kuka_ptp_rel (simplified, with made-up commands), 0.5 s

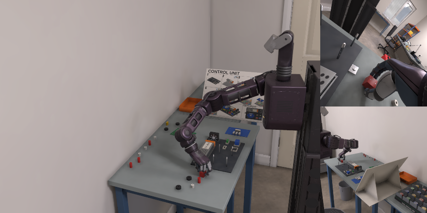R joints 75 -9 -103 56 122 -75 -98, 393 160 23, 0 0 -100, -90 44 0, 31, tips 13 17 104, 19 61 105, 6 60 105, -8 34 56, -18 33 50. Torso joints 650. Base. Camera 268 1549 992, 20 -89 -41, -98 -20 -5

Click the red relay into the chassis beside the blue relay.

GRIP(18.0)
SET_thumb({thumb_x -0.8, thumb_y 3.3, thumb_z 0.1})
SET_index({index_x 0.0, index_y -6.4, index_z 0.0})
SET_middle({middle_x 0.0, middle_y -7.9, middle_z 0.1})
